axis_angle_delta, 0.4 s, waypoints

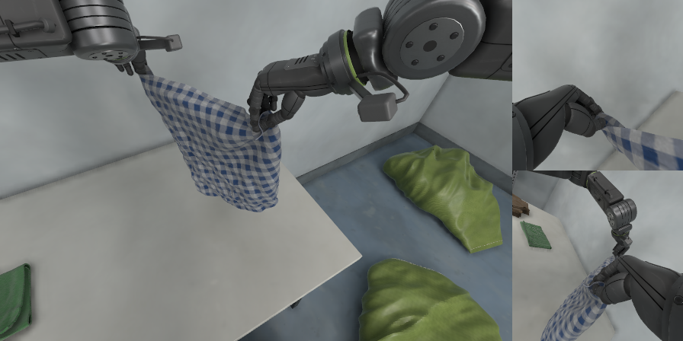R 404 -13 1248, 10 25 -96, 37 89 27, 0, tips 13 45 100, 19 49 106, 3 45 105, -11 40 102, -24 42 92. L 579 223 1246, 35 14 -93, -87 -32 -37, 0, tips 13 -37 102, 17 -47 106, 4 -45 104, -11 -42 103, -23 -43 92. Base. Head 0 49. Camera 132 0 1459, 66 0 -75, 0 -100 0

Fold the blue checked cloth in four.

right position: 0.0 0.0 0.0; thumb: 0.1 0.2 -0.1; index: -0.2 -1.2 -0.4; middle: 0.1 -0.3 -0.2; ring: 0.0 0.1 0.0; little: 0.0 0.0 0.0
left position: 0.0 0.0 0.0; thumb: 0.0 -0.8 -0.3; index: 0.0 0.9 -0.3; middle: 0.0 0.0 0.0; little: 0.0 0.0 0.0
base: 0.0 0.0 0.0
